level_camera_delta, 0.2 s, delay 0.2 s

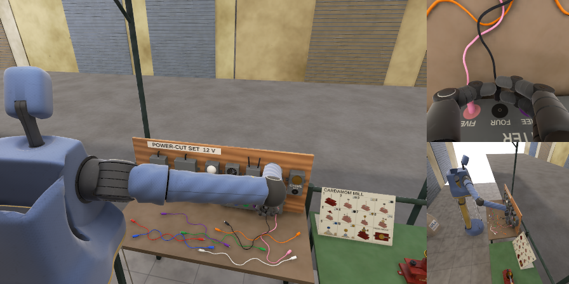R 313 1142 1233, 2 99 11, -95 -1 32, 2, tips 0 -15 159, 15 5 161, -15 15 160. Base. Camera 1197, -1 46 89, 100 1 0

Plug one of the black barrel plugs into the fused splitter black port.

R501503510497499500498t500509495i500492495m500493496
